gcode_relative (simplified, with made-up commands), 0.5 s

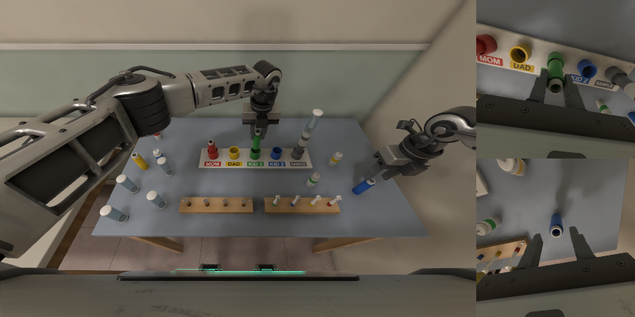R 352 -426 112, 1 1 -100, 0 -100 -1, 47. L 506 -68 127, 1 0 -100, 1 -100 0, 27. Base. Head 0 54. Camera 112 0 537, 58 0 -81, 0 -100 0

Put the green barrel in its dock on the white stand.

T1 G91 G1 X-1.8 Y-0.7 Z-9.9
T2 G91 G1 X-1.3 Y0.2 Z-6.9 A0.0 B0.0 C0.0 S19.1
